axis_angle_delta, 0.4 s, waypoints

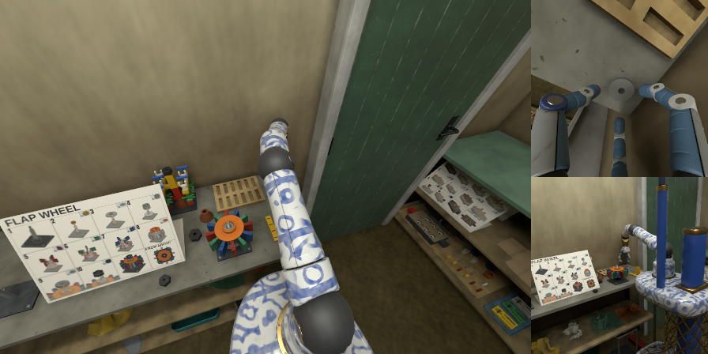R 679 -131 58, 3 0 -100, 100 1 3, 63, tips 0 -40 147, 34 20 147, -34 20 146. Base. Camera 17 127 747, 67 -21 -72, -30 -96 0

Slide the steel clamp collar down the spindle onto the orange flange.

position: 0.2 -0.1 -1.1; rotation: -0.28 -0.75 -0.61 0.7; gripper: 6.3; thumb: 0.0 0.1 0.0; index: -0.1 0.0 0.0; middle: 0.0 0.0 0.1
base: 0.0 0.0 0.0
